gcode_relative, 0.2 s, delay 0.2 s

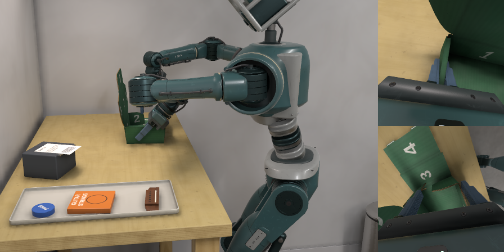R 495 -149 69, 0 -2 -100, -99 -15 0, 90. L 471 66 28, 64 25 -73, 36 -93 0, 9. Base. Camera -158 1500 512, 28 -92 -27, -96 -29 0

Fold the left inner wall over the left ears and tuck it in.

T1 G91 G1 X0.0 Y0.0 Z0.0 A0.0 B0.0 C0.0 S90.2
T2 G91 G1 X0.0 Y0.0 Z0.0 A0.0 B0.0 C0.0 S7.5
